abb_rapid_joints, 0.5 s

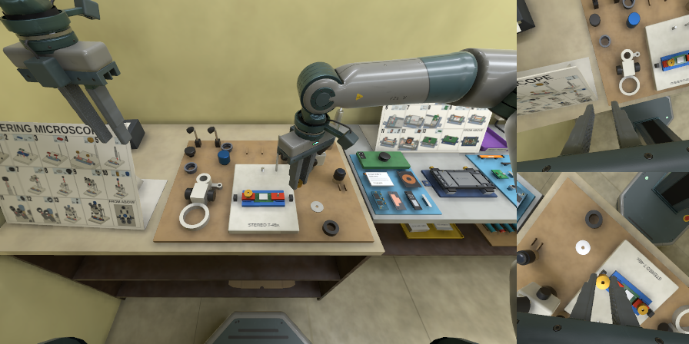R joints 101 32 -96 122 -82 85 -123, 483 -108 133, 0 -1 -100, -54 84 0, 23. L joints 118 57 -89 120 115 -103 -121, 467 297 300, 0 0 -100, -11 -99 0, 32. Torso joints 616. Base. Head 0 48. Camera 134 1 560, 67 0 -74, 0 -100 0
T_ROB_R: MoveAbsJ [100.9,32.5,-96.2,122.4,-82.3,85.1,-123.3], vmax, fine, tool0;
T_ROB_R: g_MoveTo 23.3;
T_ROB_L: MoveAbsJ [117.5,57.0,-89.3,119.7,115.0,-102.6,-120.6], vmax, fine, tool0;
T_ROB_L: g_MoveTo 32.4;
Set_torso [616.5];
Set_base [0.0,0.0,0.0];
Set_head [0.0,47.8];

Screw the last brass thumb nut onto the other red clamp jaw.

T_ROB_R: MoveAbsJ [96.1,25.4,-97.5,118.4,-87.7,83.3,-132.2], vmax, fine, tool0;
T_ROB_R: g_MoveTo 14.4;
T_ROB_L: MoveAbsJ [117.6,57.0,-89.3,119.8,115.0,-102.6,-120.5], vmax, fine, tool0;
Set_base [0.1,0.0,0.0];
Set_head [-0.1,47.8];
